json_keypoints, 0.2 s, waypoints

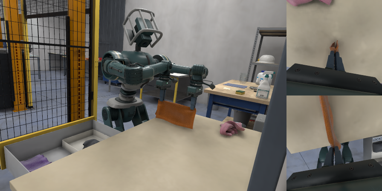R 293 7 289, 0 0 -100, 21 -98 0, 6. L 492 48 287, 0 1 -100, 21 -98 -1, 4. Base. Camera 1024 -820 568, -72 65 -24, 66 75 8
{"right": {"points": [292.4, 6.7, 408.6, 290.2, 19.5, 288.6, 295.5, -5.5, 288.5]}, "left": {"points": [491.4, 46.5, 407.1, 494.1, 35.9, 287.0, 489.1, 59.3, 287.2]}, "base": [0.0, 0.0, 0.000]}

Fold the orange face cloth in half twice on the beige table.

{"right": {"points": [291.9, 5.5, 408.6, 289.7, 20.4, 288.7, 295.4, -6.6, 288.4]}, "left": {"points": [493.0, 47.1, 406.7, 494.3, 37.8, 286.7, 490.2, 57.4, 286.8]}, "base": [-0.3, 0.1, 0.001]}
